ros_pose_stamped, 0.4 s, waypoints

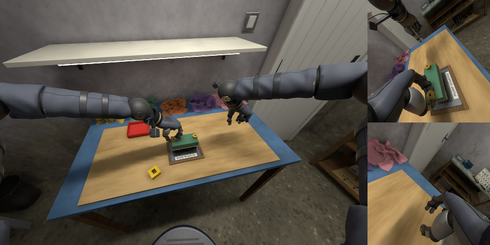R 565 -266 148, 0 0 -100, 33 -94 0, 36, tips 15 22 124, 24 72 125, 6 72 125, -10 40 66, -21 39 60. L 491 33 119, 1 0 -100, -42 91 0, 17, tips 14 -30 124, 24 -62 125, 6 -62 125, -10 -40 58, -21 -40 53. Base. Head -2 43. Camera 132 -3 557, 73 -2 -68, -3 -100 0
right_pose: {position: {x: 0.5651, y: -0.2664, z: 0.1484}, orientation: {x: -0.986, y: -0.166, z: 0.000, w: 0.001}}
right_gripper: {position: 0.0356}
right_thumb: {thumb_x: 0.0151, thumb_y: 0.0216, thumb_z: 0.1240}
right_index: {index_x: 0.0236, index_y: 0.0724, index_z: 0.1251}
right_middle: {middle_x: 0.0060, middle_y: 0.0721, middle_z: 0.1249}
right_ring: {ring_x: -0.0098, ring_y: 0.0401, ring_z: 0.0659}
right_little: {little_x: -0.0208, little_y: 0.0391, little_z: 0.0595}
left_pose: {position: {x: 0.4914, y: 0.0326, z: 0.1188}, orientation: {x: -0.216, y: 0.976, z: 0.000, w: 0.003}}
left_gripper: {position: 0.0167}
left_thumb: {thumb_x: 0.0140, thumb_y: -0.0302, thumb_z: 0.1241}
left_index: {index_x: 0.0235, index_y: -0.0620, index_z: 0.1250}
left_middle: {middle_x: 0.0062, middle_y: -0.0618, middle_z: 0.1255}
left_ring: {ring_x: -0.0096, ring_y: -0.0402, ring_z: 0.0578}
left_little: {little_x: -0.0211, little_y: -0.0400, little_z: 0.0526}
base: {forward: 0.0000, left: 0.0000, turn_left: 0.000}
head: {pan: -0.033, tilt: 0.755}

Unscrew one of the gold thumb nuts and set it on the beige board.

right_pose: {position: {x: 0.5653, y: -0.2661, z: 0.1481}, orientation: {x: -0.986, y: -0.166, z: -0.001, w: 0.000}}
right_gripper: {position: 0.0359}
right_thumb: {thumb_x: 0.0152, thumb_y: 0.0215, thumb_z: 0.1240}
right_index: {index_x: 0.0237, index_y: 0.0725, index_z: 0.1250}
right_middle: {middle_x: 0.0060, middle_y: 0.0715, middle_z: 0.1249}
right_ring: {ring_x: -0.0098, ring_y: 0.0402, ring_z: 0.0656}
right_little: {little_x: -0.0211, little_y: 0.0391, little_z: 0.0594}
left_pose: {position: {x: 0.4906, y: 0.0331, z: 0.1185}, orientation: {x: -0.455, y: 0.891, z: 0.000, w: -0.001}}
left_gripper: {position: 0.0018}
left_thumb: {thumb_x: 0.0178, thumb_y: -0.0502, thumb_z: 0.1171}
left_index: {index_x: 0.0216, index_y: -0.0513, index_z: 0.1212}
left_middle: {middle_x: 0.0060, middle_y: -0.0512, middle_z: 0.1212}
left_ring: {ring_x: -0.0100, ring_y: -0.0426, ring_z: 0.0561}
left_little: {little_x: -0.0214, little_y: -0.0416, little_z: 0.0511}
